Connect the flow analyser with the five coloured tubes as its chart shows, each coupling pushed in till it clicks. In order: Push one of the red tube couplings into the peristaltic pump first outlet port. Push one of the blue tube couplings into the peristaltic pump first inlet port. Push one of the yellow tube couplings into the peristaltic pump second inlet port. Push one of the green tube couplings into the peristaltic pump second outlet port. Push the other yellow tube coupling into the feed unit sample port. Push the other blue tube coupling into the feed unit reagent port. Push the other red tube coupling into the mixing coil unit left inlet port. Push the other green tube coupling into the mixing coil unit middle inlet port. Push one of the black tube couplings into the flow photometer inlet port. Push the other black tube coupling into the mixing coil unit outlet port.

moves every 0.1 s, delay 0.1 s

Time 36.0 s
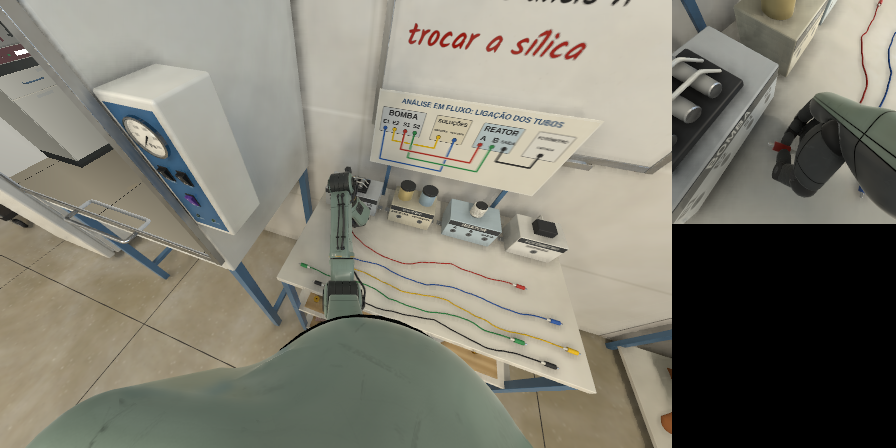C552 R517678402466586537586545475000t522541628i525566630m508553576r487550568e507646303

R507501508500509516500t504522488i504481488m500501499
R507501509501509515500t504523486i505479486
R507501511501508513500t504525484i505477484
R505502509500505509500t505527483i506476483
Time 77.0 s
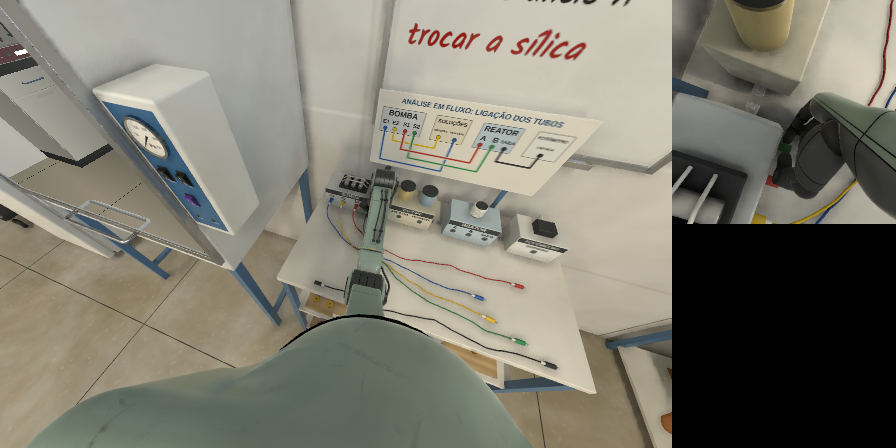C552 R534678409451572549565568465010t520536627i524576630m508554578r486550570e521641308

R501500499t502501501i500500501m500499508r500499507
Ri500498500m500500505r500500505
R501500500m500500504r500500503
Rr500500502
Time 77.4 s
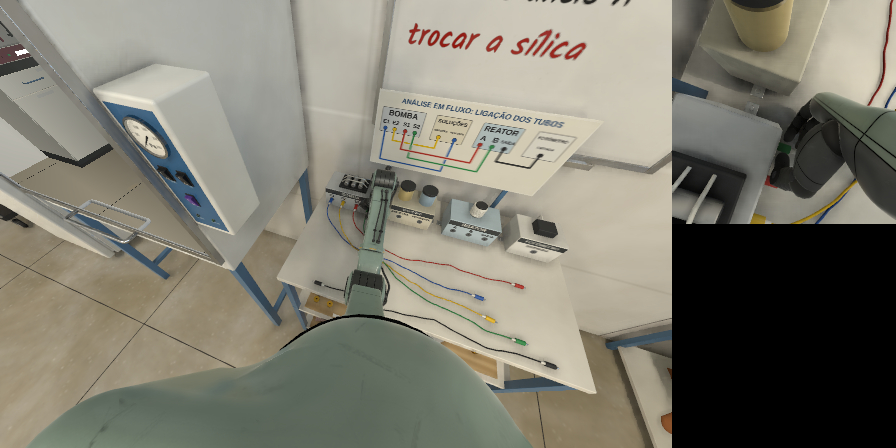C552 R534678409451572549565568465010t522535629i523577631m508552588r486549578e521641308

R500496495
R498491486
R504488476502502498500t500496500i500504500
R516490466504505495500t500493501i499507500
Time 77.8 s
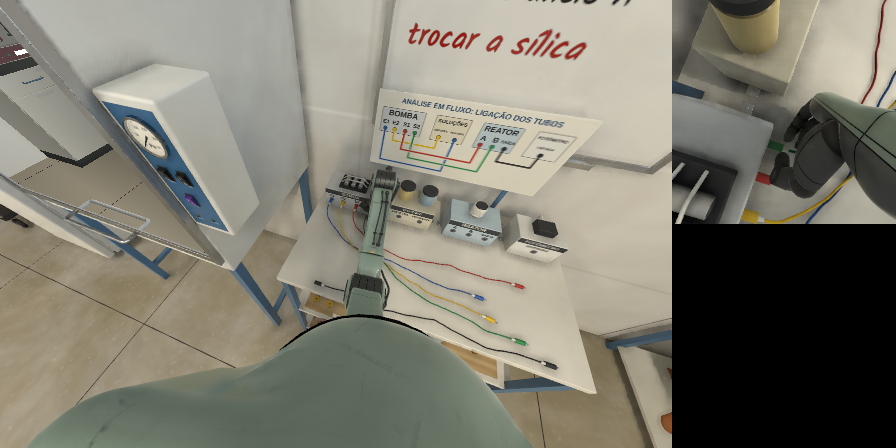C552 R534675404451572549565568466010t522536629i523577630m508552589r486548580e521642306

R525494460505508493500t500494500
R531498460505509492500
R534501461504510492500
R535502462503511491500
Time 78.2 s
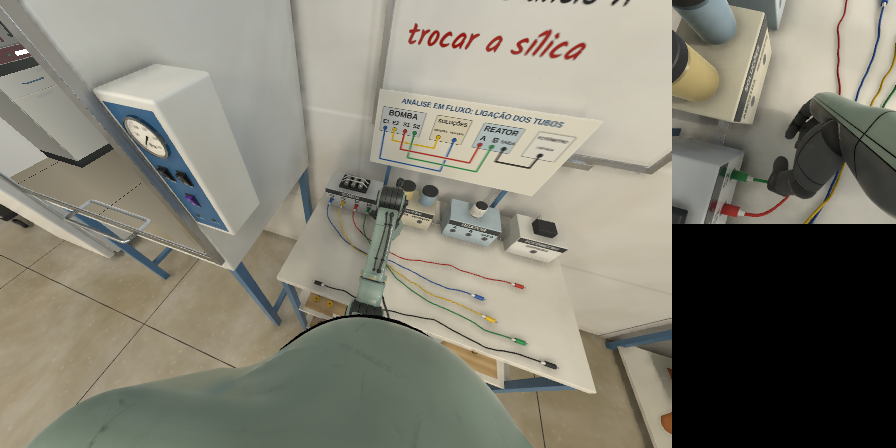C552 R547673388466572560568563462020t522529629i522584631m508552589r486548580e520652291

R535502462502512490500
R535502463501512490500
R535502463500513491500
R535502463498514491500
